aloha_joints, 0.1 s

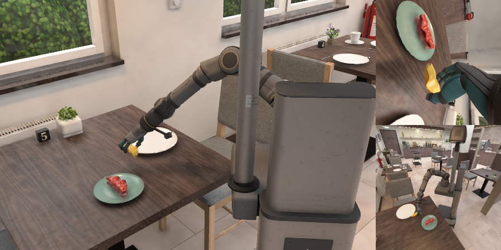R joints -47 58 26 82 53 10 -138, 257 566 85, 40 34 -85, -65 76 -1, 33, tips 14 16 105, 18 61 106, 3 61 105. Torso joints 558. Camera -937 220 806, 88 9 -46, 9 -100 -2
[-0.819, 1.012, 0.451, 1.424, 0.918, 0.167, -2.402, 0.41, 0.014, 0.016, 0.105, 0.018, 0.061, 0.106, 0.003, 0.061, 0.105, 0.558]

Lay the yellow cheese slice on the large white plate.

[-0.816, 1.074, 0.323, 1.260, 0.927, 0.308, -2.386, 0.22, 0.014, 0.019, 0.105, 0.018, 0.060, 0.105, 0.003, 0.060, 0.105, 0.558]
